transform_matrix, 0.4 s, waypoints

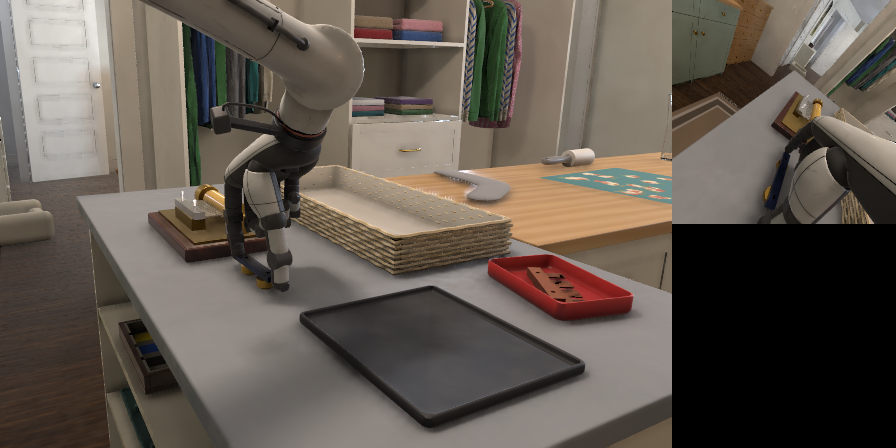R 557 -183 29, 0 0 -100, 66 75 0, 79, tips 21 -3 177, 21 134 178, 9 62 106, -14 57 94, -30 55 85. Camera -135 -503 287, 92 28 -26, 29 -96 2
matrix: -0.755 0.656 0.000 0.557 0.656 0.755 -0.003 -0.183 -0.002 -0.003 -1.000 0.029; gripper: 0.079; thumb: 0.021 -0.003 0.177; index: 0.021 0.134 0.178; middle: 0.009 0.062 0.106; ring: -0.014 0.057 0.094; little: -0.030 0.055 0.085

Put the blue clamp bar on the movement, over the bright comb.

gripper: 0.054; thumb: 0.021 0.008 0.177; index: 0.021 0.121 0.178; middle: 0.009 0.061 0.102; ring: -0.014 0.057 0.091; little: -0.029 0.055 0.082
